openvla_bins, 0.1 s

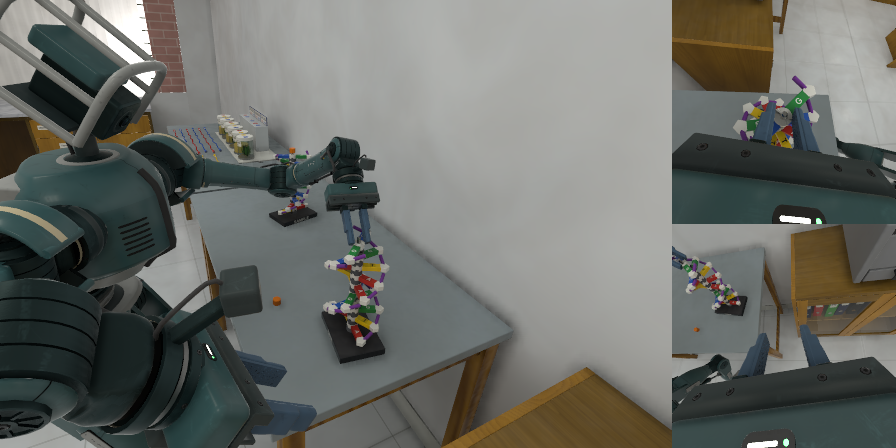R -47 159 333, 55 44 71, 59 40 -70, 44. L 48 31 759, 15 94 -30, -97 7 -25, 24. Base. Camera 1429, 4 -89 -46

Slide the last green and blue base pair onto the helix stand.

128 128 128 128 128 128 102 128 129 129 128 128 128 36 128 128 128
